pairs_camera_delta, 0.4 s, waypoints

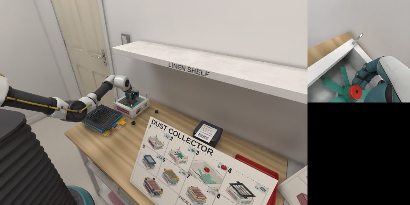R -157 -9 1076, 1 84 54, 36 -51 78, 29, tips 15 25 124, 24 69 125, 7 69 125, -10 40 64, -22 39 57. Base. Camera 647, -1 -83 -55

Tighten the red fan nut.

position x=+1 y=-1 z=+0 rotation rx=+0.4 ry=-22.9 rz=-15.0 grip=-23 thumb thumb_x=+0 thumb_y=+11 thumb_z=-2 index index_x=-1 index_y=-6 index_z=-1 middle middle_x=+0 middle_y=-6 middle_z=-1 ring ring_x=+0 ring_y=+0 ring_z=+1 little little_x=+1 little_y=+0 little_z=+2 | base forward=+0 left=+0 turn_left=+0.0
